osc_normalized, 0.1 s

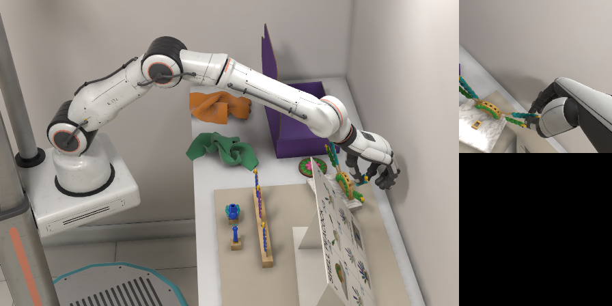R 739 -398 169, 0 -1 -100, 98 -19 1, 15, tips 30 55 177, 31 79 177, 6 102 178, -17 103 172, -39 106 155. Base. Camera -169 -1510 1440, 32 70 -64, 90 -44 -3

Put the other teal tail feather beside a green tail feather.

[0.005, 0.012, -0.011, -0.003, -0.008, 0.007, 1.00, 0.000, 0.000, 0.000, 0.000, 0.000, 0.000, 0.000, 0.000, 0.000, 0.000, 0.000, 0.000, 0.000, 0.000, 0.000, 0.000, 0.000, 0.000]
